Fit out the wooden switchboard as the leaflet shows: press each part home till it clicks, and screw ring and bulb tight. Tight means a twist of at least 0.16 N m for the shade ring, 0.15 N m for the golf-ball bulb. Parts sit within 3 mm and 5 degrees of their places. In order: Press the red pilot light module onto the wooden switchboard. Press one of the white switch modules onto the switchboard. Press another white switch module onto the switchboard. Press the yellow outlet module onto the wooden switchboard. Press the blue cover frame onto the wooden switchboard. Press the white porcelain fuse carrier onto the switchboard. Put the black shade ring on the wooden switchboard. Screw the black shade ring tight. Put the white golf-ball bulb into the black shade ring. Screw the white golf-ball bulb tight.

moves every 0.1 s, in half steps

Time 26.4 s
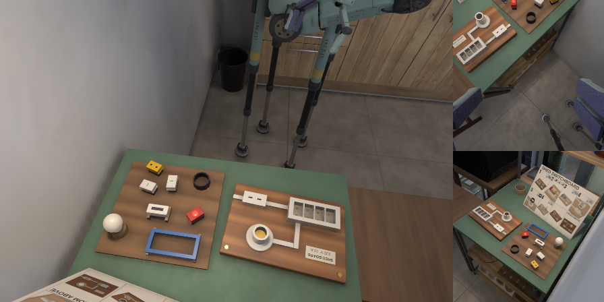C554 R546591397468591473442504581120e629587453

hold
B504498500
B513493500
B525486500
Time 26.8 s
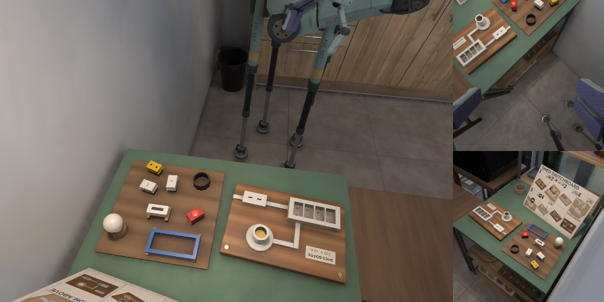C554 R543591395468591473442504581120e627587452

B537479500
B546474500
B551472500
B554470500
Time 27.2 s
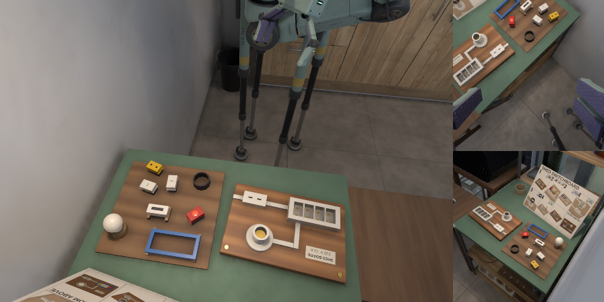C554 R523591383468591473442504581120e608587441

B551472500
B546475500
B538479500
B528484500
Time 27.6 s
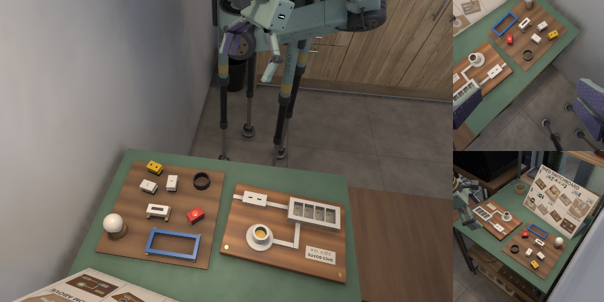C554 R504591372468591473442504581120e588587429

B515491500
hold
hold
hold
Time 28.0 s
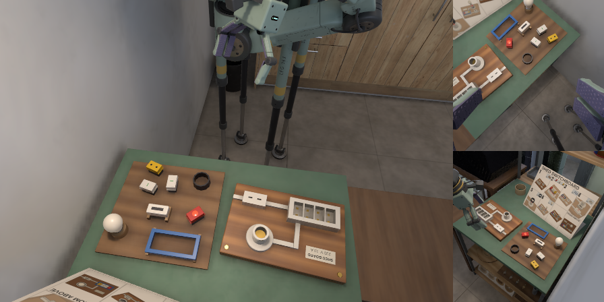C554 R502591371468591473442504581120e585587427

hold
hold
hold
R490520487494514494460
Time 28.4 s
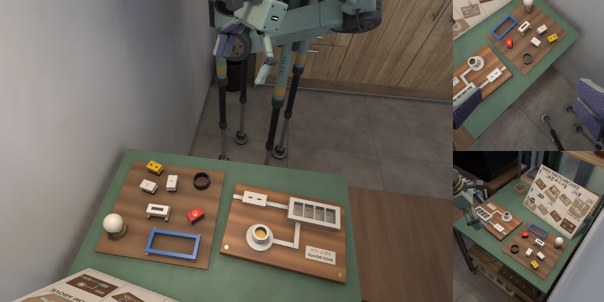C554 R502591371468591473443505582120e585587427

R478542471485528486460
R467564456479542479460
R460578445473554475460
R456590440472562469460
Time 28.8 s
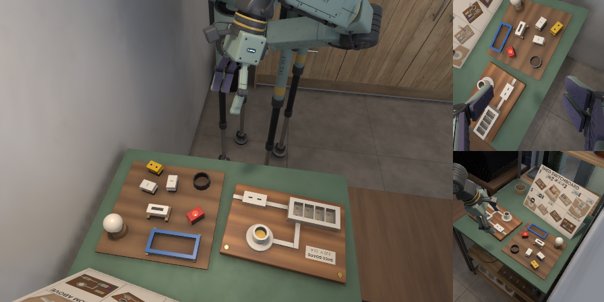C554 R495606360473591468476526594092e583593416

R456592438471562467460
R453592437470562465465
R454590439472562465500
R454590439474562462500
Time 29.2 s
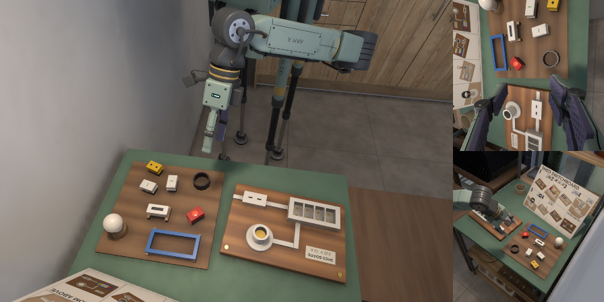C554 R485626347481590461529543585055e577601402

R456590438475560462500
R456588440478558463500
R459582444480556464500
R467566454484546469500
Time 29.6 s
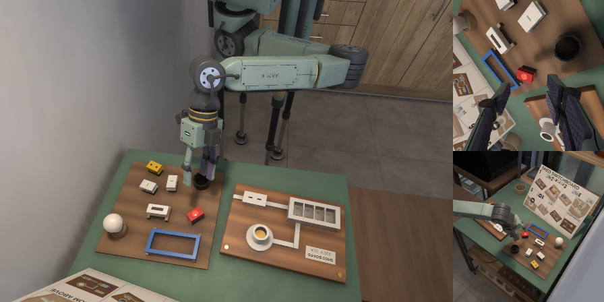C554 R476644335487588455572540557052e570605391

R477546467487532479500
R488524483492516488500
hold
hold
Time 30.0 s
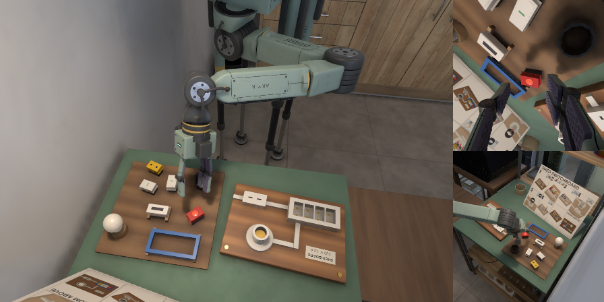C554 R473649331489587452580536548052e566605387

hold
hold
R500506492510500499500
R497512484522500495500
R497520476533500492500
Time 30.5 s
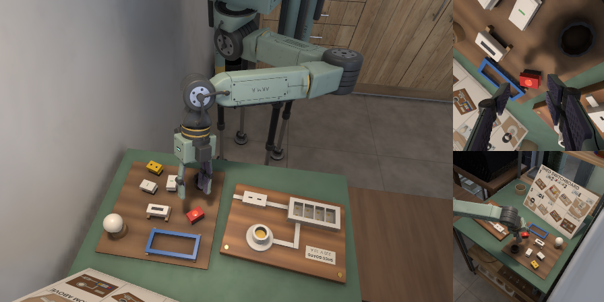C554 R473650330490591459581531550052e564605385

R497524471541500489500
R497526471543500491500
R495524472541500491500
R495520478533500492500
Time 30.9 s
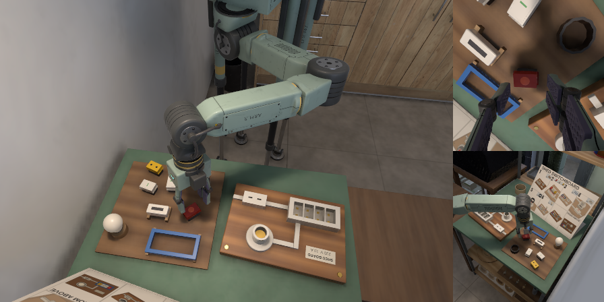C554 R473655324497599489582509557052e552605376

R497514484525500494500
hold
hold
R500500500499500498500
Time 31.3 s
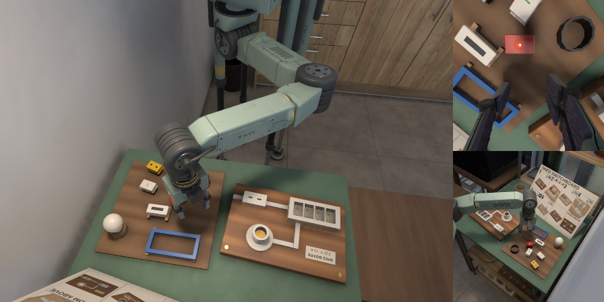C554 R472657322499600500582501557052e547606372

hold
hold
R486500515
R470500530
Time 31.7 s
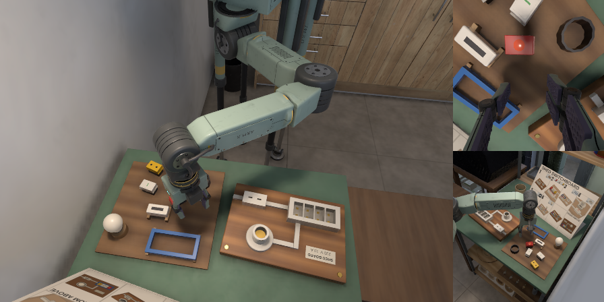C554 R471657323500600500582500557052e546606372

R458500540498502501500
R455500543
R460500540
R466500533
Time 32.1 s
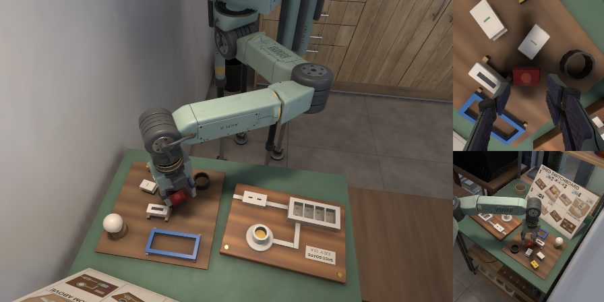C554 R462657331500600499583501556052e543605371

R479500521
hold
hold
hold
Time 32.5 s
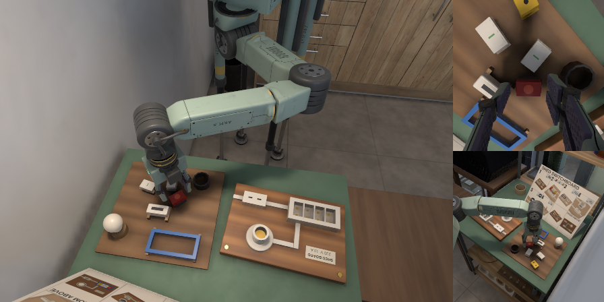C554 R460657334500600499583501556052e542605370

hold
R500510500500502500500
R500522500
R498526501
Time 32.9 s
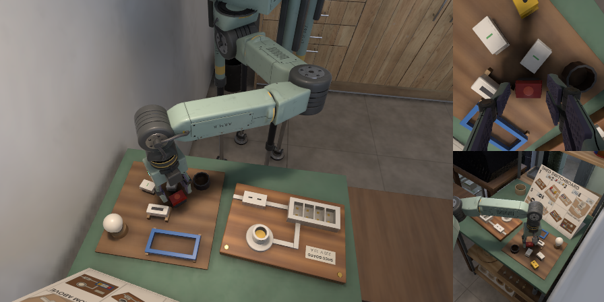C554 R460659334500600500583501556052e542606370

R500524500500500500460
R500514500500500500460
R500504500500500500460
R500500500500500500460
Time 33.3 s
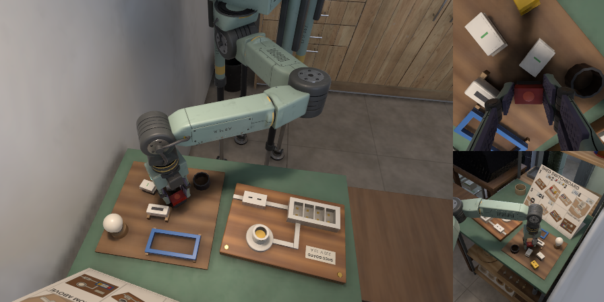C554 R460663334500600500583501556040e543608370

R500500500500500500490
R500500500500500500490
R500496500500500500490
R502472499
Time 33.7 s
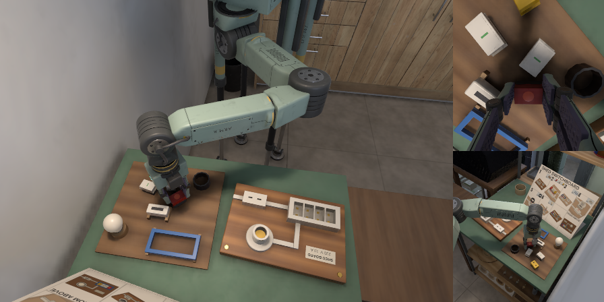C554 R460662334500600500583501556039e543607370

R506446498500498500500
R526420496500494500500
R550408491502490499500
R579422486502484499500
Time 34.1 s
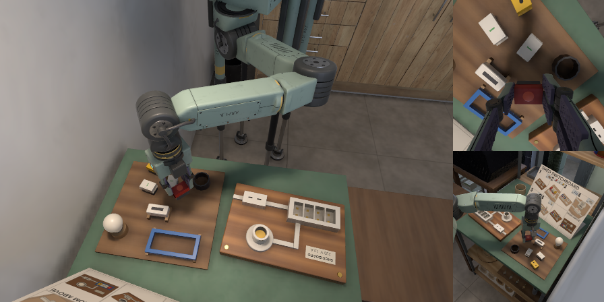C554 R465647333499600500581501559039e545600373

R601450481502478499500
R616476476500476500500
R617492478500476500500
R619498480499474498500e559480555
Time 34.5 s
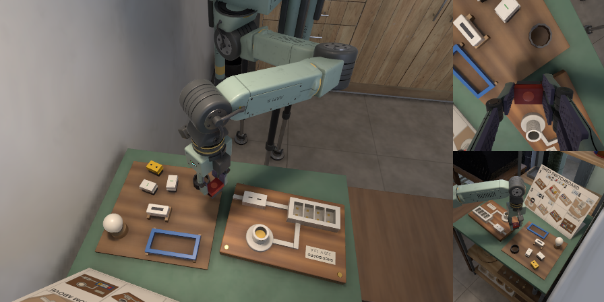C554 R489640329499600500569501572039e559598383

R621500477501474497500e553474557
R623500476499474498500e548486552
R623502476500474500500
R623500478500474500500
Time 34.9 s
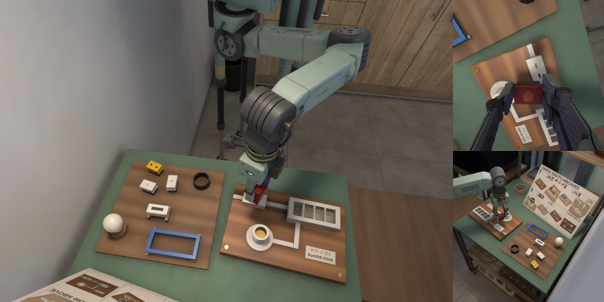C554 R515640324499600500554500584039e570595394

R623500478499472498500
R619502478499474498500
R619504478499474498500
R617510478499476498500
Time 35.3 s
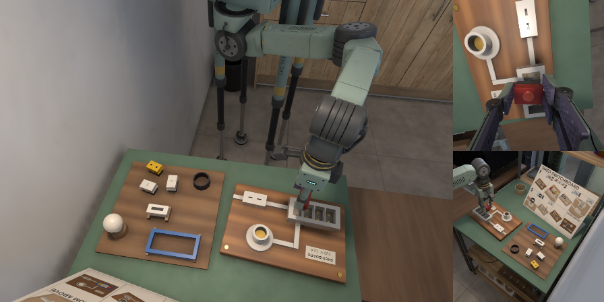C554 R541640320499600500536500593039e576596401

R607518479499478498500
R571532486499484498500
R537540493499492498500
R511526496
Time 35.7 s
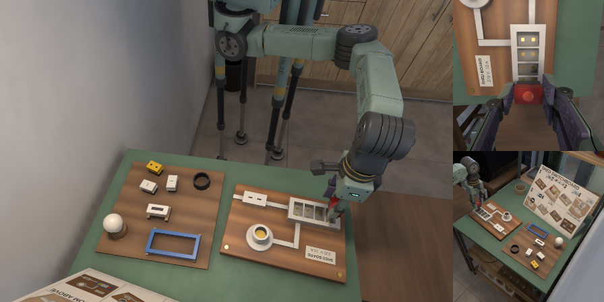C554 R558646317500600500525500597039e578600403

hold
hold
hold
R500510500500498500500
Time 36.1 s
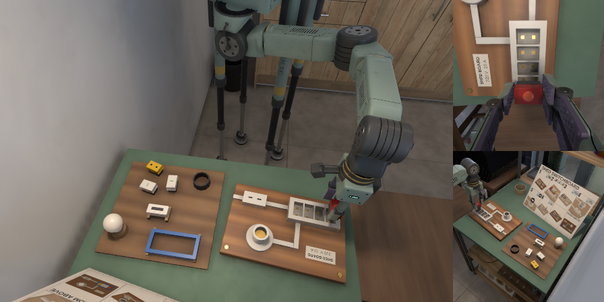C554 R558647317500600500525500597039e578600404

R500518500
R499522498
R499520498
R500518500
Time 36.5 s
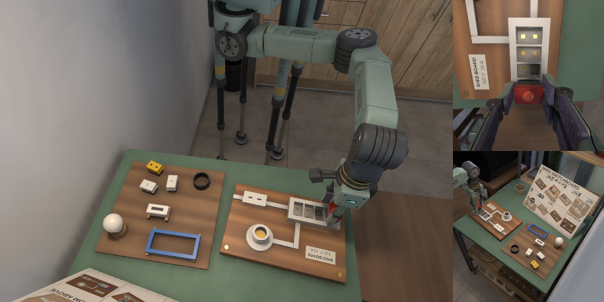C554 R558652316500600500524500597039e579602403

R500516500
R500520500
R500524500
R500526500
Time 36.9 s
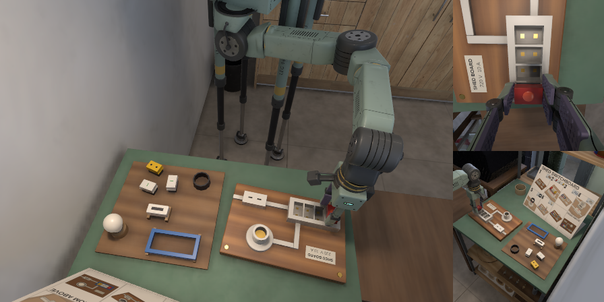C554 R558655316500600499524500597039e579604404

R500532500
R500524500
R500516500
R500508500
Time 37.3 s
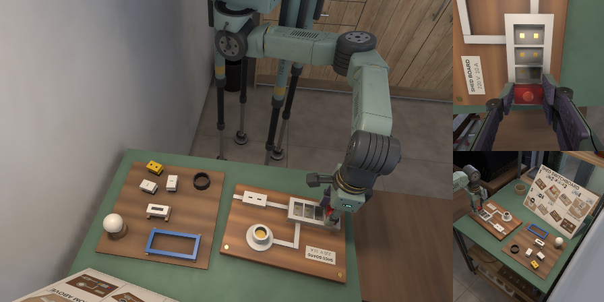C554 R558657316500600500524500597039e579605404

R500498500
R500496500
hold
hold
R500496500500500500513
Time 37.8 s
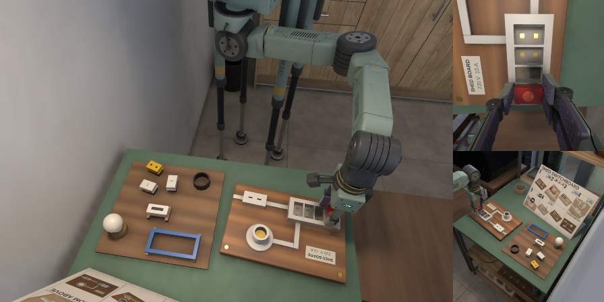C554 R558657316500600500524500597039e580605404

hold
hold
hold
hold
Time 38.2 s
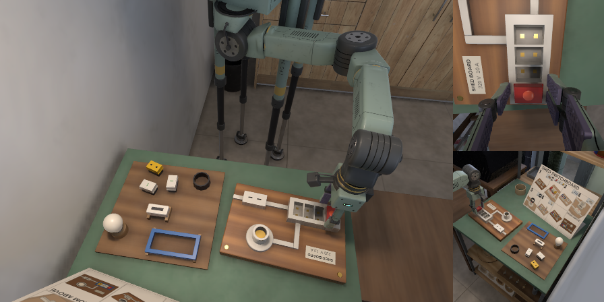C554 R558656316500600500524500597052e579605404

hold
R496488501498498501500
R490466503496496499500
R467456508487488498500
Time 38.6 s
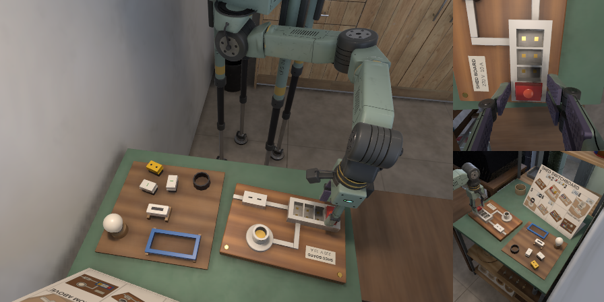C554 R556651317500600497522503598052e580603405

R429464516470476497500
R407482523460466498500
R393492527455462504500
R389500526459462509500
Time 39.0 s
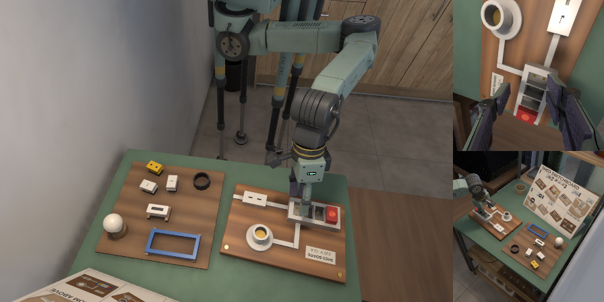C554 R536648322505595468497532595052e584599414

R385502527465462515500
R381504529475464520500
R380504531485464526500e484508463
R378504532493464531500
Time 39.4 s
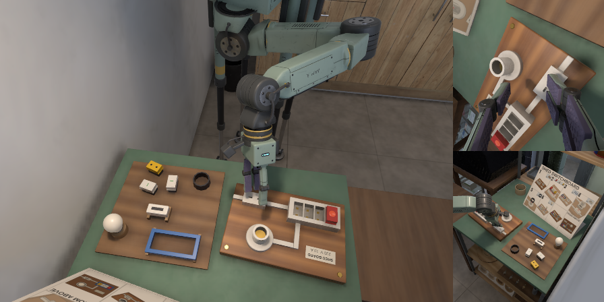C554 R510648328503589454467544583052e582598411

R384504530500466534500
R380504533504466534500
R379506534506464534500
R380506533506464534500
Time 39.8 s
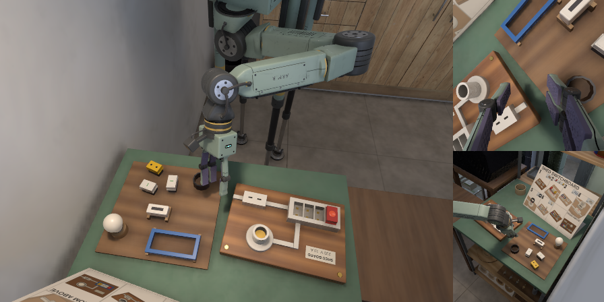C554 R484649335493589455437530571052e574600398

R384504532508466531500
R384504532508466533500
R380504531508466533500
R381506529513466529500
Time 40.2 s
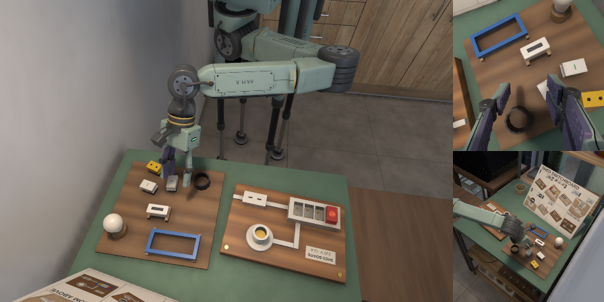C554 R459650341483589457416509553052e561601383

R382508526518466526500
R402514516527472513500
R439518498536484495500
R464520486541492483500
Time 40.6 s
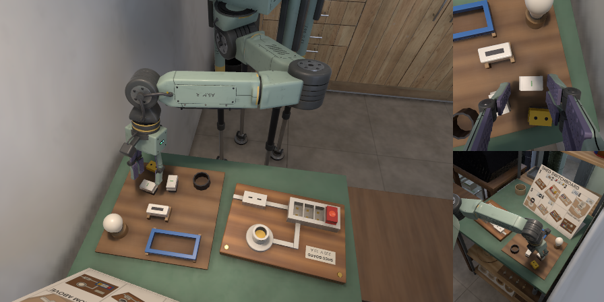C554 R441654343486596475407496537052e541602370

R479520481542498479500
R489518485534500481500
R494514487526500483500
R496508493515500489500
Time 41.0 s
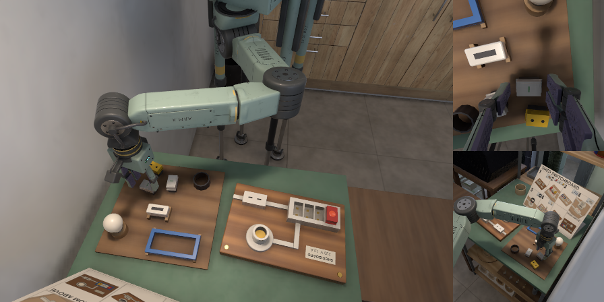C554 R439657340500600499407500536052e527603365

hold
hold
hold
hold
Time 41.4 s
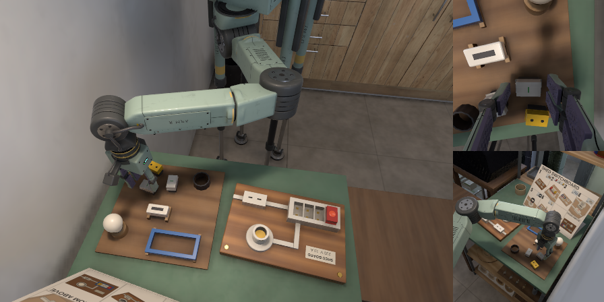C554 R438657340500600500407500536052e525603364

R499510498
R499520498
R500526500501502502500
R500524500501502502460
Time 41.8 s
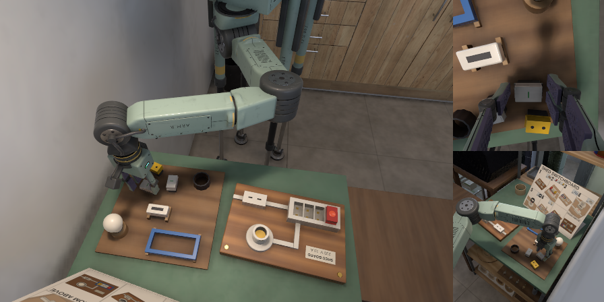C554 R438661339500600500407500537052e525605364

R500514500500500500460
R500504500500500500460
R500500500500500500460
R500500500500500500490
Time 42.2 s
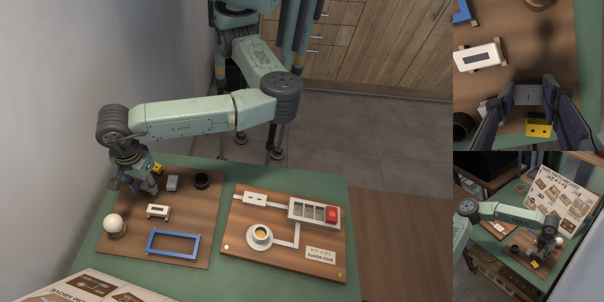C554 R438662339500600500407500537039e525606364

R500500500500500500490
R500496500500500500490
R502472499
R508446498500502500500
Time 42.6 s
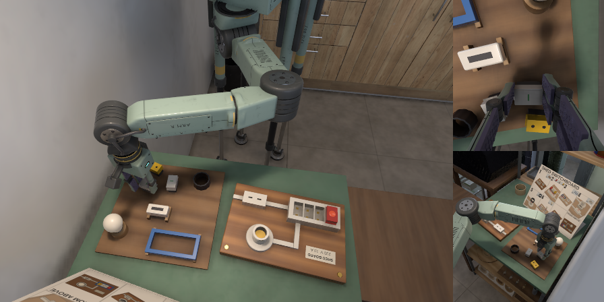C554 R439658339500600500407500537039e525605364

R530424495500510500500e520472511
R557416488500520500500e541474517
R587432483500532500500
R607460479500540500500
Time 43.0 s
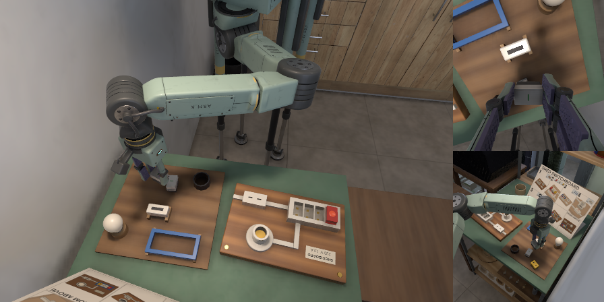C554 R453643337499600499416500554039e534599368

R618484476502544499500e587480544
R620496475501544497500e584484547
R621500477499542498500
R619502478499542498500e574502548
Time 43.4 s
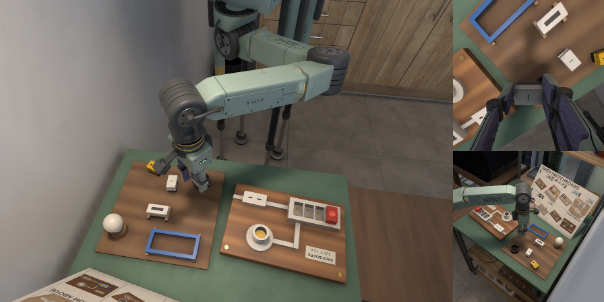C554 R479642332499600500437500578039e553598378

R620502475500544500500e567490554
R618498476500544500500
R623500476499546498500
R620500475499544498500e546492548
